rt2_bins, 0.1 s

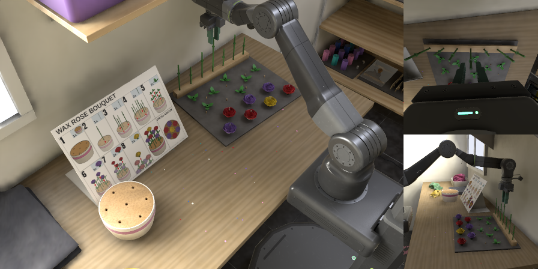R 768 -174 1024, 0 0 -100, 0 -100 0, 24. Base. Camera -121 824 1988, 45 -47 -76, -72 -69 0

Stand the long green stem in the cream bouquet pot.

0 128 128 126 128 128 128 198 128 128 128
